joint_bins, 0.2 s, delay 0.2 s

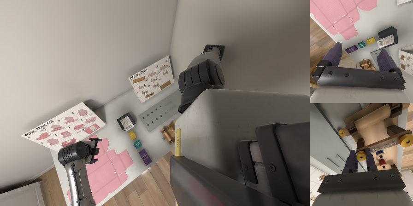R joints -48 55 -53 108 -23 -43 61, -119 -325 112, 0 0 -100, -43 90 0, 24. L joints 51 13 -69 87 51 -97 64, 497 4 328, 0 0 -100, 0 -100 0, 94. Torso joints 732. Base. Head -86 69. Camera 164 -56 975, 3 -36 -93, -100 -7 0

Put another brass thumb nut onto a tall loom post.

128 128 128 128 128 128 128 105 128 128 128 128 128 128 128 255 128 128 128 128 128 128
